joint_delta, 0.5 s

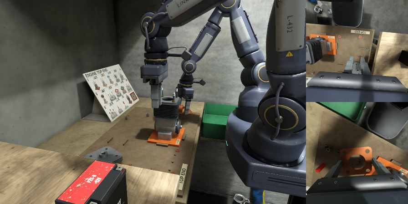R joints -20 28 -25 124 -20 25 -17, 388 -222 888, 10 0 -100, -51 86 -5, 92. L joints -26 14 -16 105 -17 66 18, 407 189 1051, 0 0 -100, 0 100 0, 21. Torso joints 529. Base. Camera 242 742 1242, 29 -91 -31, -95 -30 -1

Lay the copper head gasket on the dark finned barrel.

R361382489407519769667497 L500501500499500500500500 B500500500
